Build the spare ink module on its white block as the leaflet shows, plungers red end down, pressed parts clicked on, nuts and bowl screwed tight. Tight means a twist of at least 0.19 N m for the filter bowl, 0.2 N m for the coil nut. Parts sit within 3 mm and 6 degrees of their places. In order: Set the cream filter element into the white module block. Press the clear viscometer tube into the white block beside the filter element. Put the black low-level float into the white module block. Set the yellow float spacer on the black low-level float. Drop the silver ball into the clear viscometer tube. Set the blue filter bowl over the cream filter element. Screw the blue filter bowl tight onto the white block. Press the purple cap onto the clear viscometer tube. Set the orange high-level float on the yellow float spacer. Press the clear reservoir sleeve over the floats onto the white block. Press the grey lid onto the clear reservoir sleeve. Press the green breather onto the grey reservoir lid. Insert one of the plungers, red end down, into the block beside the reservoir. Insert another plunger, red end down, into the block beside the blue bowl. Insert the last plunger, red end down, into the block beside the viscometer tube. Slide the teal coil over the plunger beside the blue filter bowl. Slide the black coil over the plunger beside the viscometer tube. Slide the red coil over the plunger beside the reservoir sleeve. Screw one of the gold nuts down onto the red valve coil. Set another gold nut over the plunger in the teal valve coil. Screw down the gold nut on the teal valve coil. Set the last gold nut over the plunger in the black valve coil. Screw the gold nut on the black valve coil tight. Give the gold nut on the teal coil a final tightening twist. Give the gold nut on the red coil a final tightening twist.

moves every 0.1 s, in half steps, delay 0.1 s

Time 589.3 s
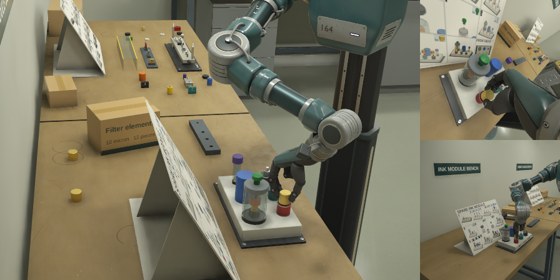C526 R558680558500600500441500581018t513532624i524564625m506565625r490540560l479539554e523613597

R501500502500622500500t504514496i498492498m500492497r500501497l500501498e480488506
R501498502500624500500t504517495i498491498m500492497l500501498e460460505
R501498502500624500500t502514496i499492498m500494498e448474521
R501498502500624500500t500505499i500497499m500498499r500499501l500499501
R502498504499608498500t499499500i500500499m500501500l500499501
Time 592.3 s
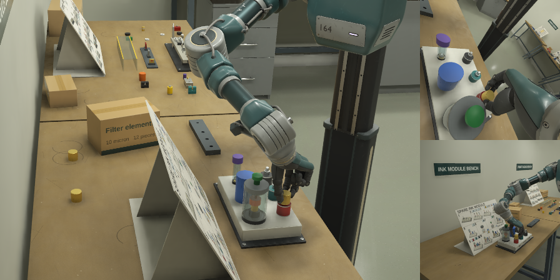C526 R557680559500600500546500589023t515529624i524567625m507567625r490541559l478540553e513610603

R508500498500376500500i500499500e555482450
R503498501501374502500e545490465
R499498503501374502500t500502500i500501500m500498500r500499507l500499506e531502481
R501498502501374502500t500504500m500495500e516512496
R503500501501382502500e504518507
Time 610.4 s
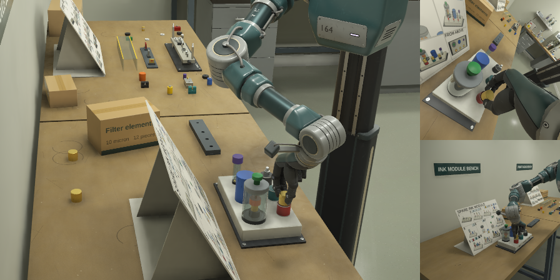C526 R557680558500600500491500600018t514531624i524564625m506565625r490541558l479540553e519611598

R501498502499624498500t500504499i499498500m500498500r500500501l500499501
R501498502501608497500t500499500i500501500m500501500l500499501
R503500501500526500500t500498500i500501499m500501500r500499501
R504500500500436500500t500498500i500502500m500502500
R508500498500386500500i500503500m500502500
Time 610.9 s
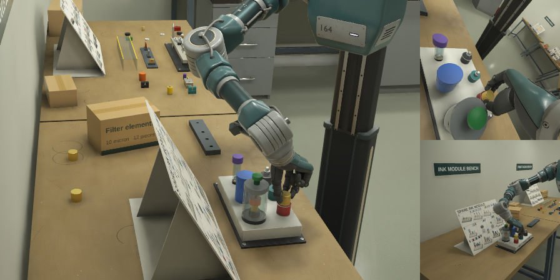C526 R557680559500600500555500584022t514529624i524564625m506567625r490540558l478539553e513610603

R506500499501376502500t500499500i500501500e555482450
R501498502499374503500m499500500e543492466
R499498503501374502500t501502500i499501500m500497500r500500508l501500507e531502481
R501498502501374502500t501504500m500495500e516510496
R503500501501382502500m501495500e504516507
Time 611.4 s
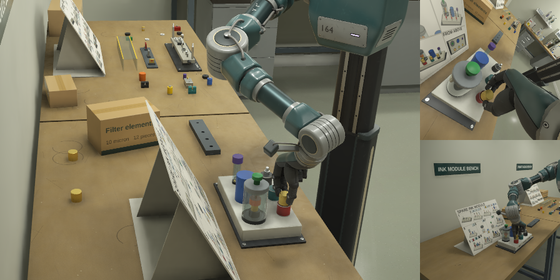C526 R557680558501600500461501592024t514528624i524567625m506567625r491540560l479539554e521608595

R503498501501424502500t500499500m501500500
R500498500499470503500t500506498i500497499m500497498r500500499l500500499
R500500500t501514496i500493499m499493497r500500497l500500497
Rt502519494i499491498m499491496
Rt502515496i499495499m500492497r500500497l501500497
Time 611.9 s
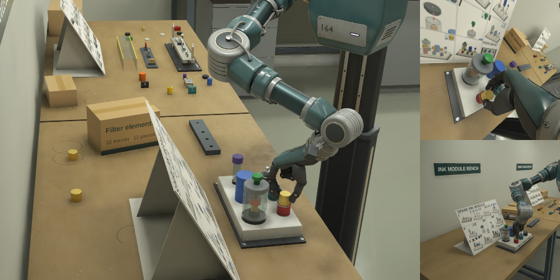C526 R558680558500600500418500557019t515531624i524565625m506565625r491540564l479539558e522610596

Rt502511497m500493498r500500497
Rl501501498
R501500502i500496499r500500497l500500498
Rl500500498
Rr499500497l500500498
hold
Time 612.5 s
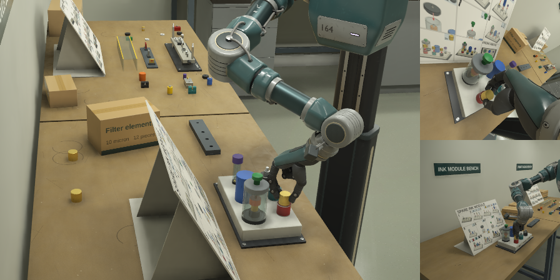C526 R558680558500600500418500557018t515531624i524565625m506564625r491540559l479540554e522610596

hold
R500500500500548500500t502518494i499493498m500491496r500501499l500501499
R498500501500596500500t502521493i499491498m500489496
R499502503500622500500t503523491i498491497m500488495l500501499e502526512
R499502503500620500500t503526490i498489497m499487495r500501499l500501499e485496506
R499500503500600500500t504529488i498488496m499486494e471470502
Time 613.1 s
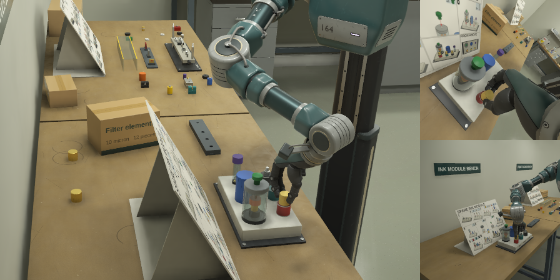C526 R557680558500600500469500595017t515532624i524564625m506564625r490541557l478541552e522613598

R501500502499578498500t504530487i498487496m499485494r500501499e469464501
R502500504499566498500m500485493r500502499
R502500504499564498500
R502500504500562500500
R502500504500562500500
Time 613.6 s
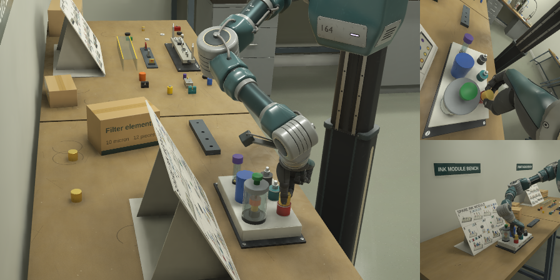C526 R557680558500600500530500596017t515532624i523564625m506564625r490543556l478542551e515610600

R502500504500562500500
R502500504499558498500
R504500503499538498500
R504500503
hold
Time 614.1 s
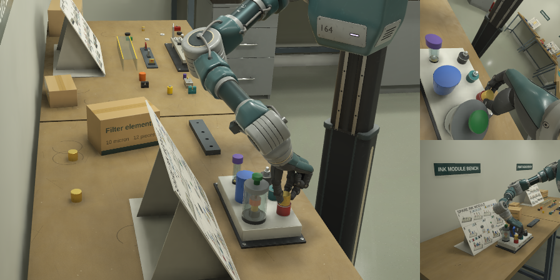C526 R557680558500600500571500570017t514532624i523564625m506564625r490543556l478542551e508613608

hold
R504500503500492500500t502516495i499493498m500492497
R504500503500478500500t499500500i500499500m500499500
R505500502500440500500t500499500i500501500m500501500
R504500500498404501500t500499500i500502500m500502500
